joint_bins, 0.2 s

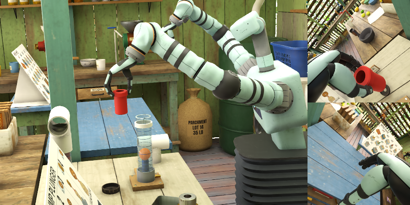R joints 145 88 -89 99 -113 108 -173, 493 -278 362, 0 0 -100, 100 0 0, 81, tips 13 -10 103, 18 89 104, 3 90 105. L joints 106 74 -50 61 107 -111 59, 638 433 304, 0 0 -100, -96 -27 0, 40, tips 13 -11 104, 18 -64 106, 3 -63 105. Torso joints 164. Base. Camera 481 1836 601, 3 -97 -23, -100 -3 -4

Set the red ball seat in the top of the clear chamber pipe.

127 128 128 128 128 127 128 255 128 128 128 128 128 128 128 128 128 124 147 137 142 154 122 105 80 128 128 128 128 128 128 128 128 128 128 128 128 128
